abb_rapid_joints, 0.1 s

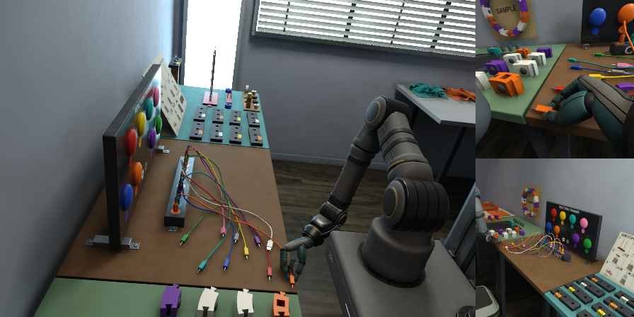R joints 92 61 14 127 55 44 -115, 245 -90 10, 8 77 -64, 99 -10 0, 2, tips 12 27 105, 14 47 105, 5 37 58. Torso joints 588. Base. Camera 477 619 734, -6 -88 -48, -99 1 12
MoveAbsJ [92.5,61.3,14.4,127.2,54.9,44.4,-115.2], vmax, fine, tool0;
g_MoveTo 1.9;
Set_thumb [12.5,27.3,105.2];
Set_index [13.5,46.7,105.3];
Set_middle [5.3,36.8,57.7];
Set_torso [587.8];
Set_base [0.0,0.0,0.0];

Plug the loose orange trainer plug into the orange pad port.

MoveAbsJ [92.4,58.4,14.7,128.6,54.7,45.4,-113.8], vmax, fine, tool0;
g_MoveTo 0.0;
Set_thumb [14.3,43.3,100.2];
Set_index [15.3,34.7,101.0];
Set_middle [5.3,36.9,54.7];
Set_base [0.0,-0.1,0.0];
